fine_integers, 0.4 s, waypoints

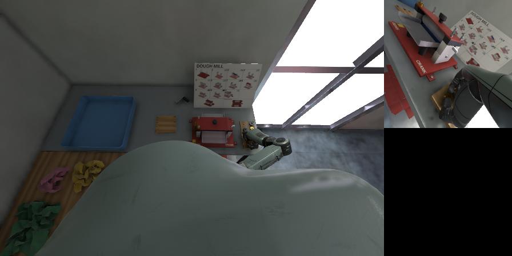R 296 -477 807, 4 1 -100, 100 8 4, 6, tips 23 37 126, 24 73 127, 8 52 85, -13 48 76. Base. Camera 89 -22 1699, 43 -15 -89, -34 -94 0
29588,-47658,80710,21197,22892,451,621,2303,3716,12603,2449,7297,12706,794,5197,8514,-1333,4827,7591,0,0,0

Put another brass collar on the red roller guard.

29587,-47663,81149,21192,22878,464,0,2263,4197,12641,2430,6963,12785,798,5206,7852,-1332,4932,7107,5,1,2
